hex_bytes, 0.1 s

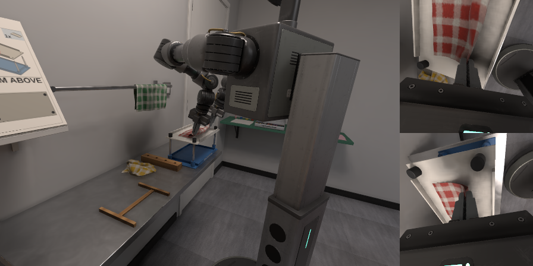R 86 296 1253, -34 94 0, 86 31 -40, 3. L -8 297 1049, -22 94 26, 86 31 -40, 3. Base. Camera 487, 2 28 96, 100 -7 0

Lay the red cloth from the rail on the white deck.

800840817800800800F7E7FD83F81F800800800F7F800800800
